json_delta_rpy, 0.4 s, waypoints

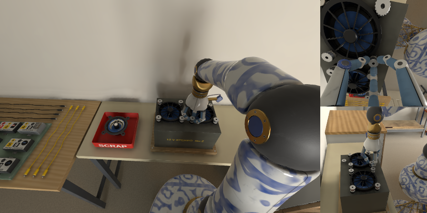R 426 26 213, 0 0 -100, -93 38 0, 20, tips 0 -19 146, 16 9 146, -15 9 146. Base. Camera 20 155 711, 69 4 -73, 5 -100 0

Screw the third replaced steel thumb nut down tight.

{"arm": {"position": {"x": 0.1, "y": -0.5, "z": -0.2}, "rotation": {"roll": 0.0, "pitch": 0.0, "yaw": -37.0}, "grip": 0.03, "thumb": {"thumb_x": 0.0, "thumb_y": 9.8, "thumb_z": -3.6}, "index": {"index_x": -13.0, "index_y": -6.7, "index_z": -6.5}, "middle": {"middle_x": 11.4, "middle_y": -7.6, "middle_z": -6.2}}, "base": {"forward": -0.1, "left": 0.0, "turn_left": 0.0}}
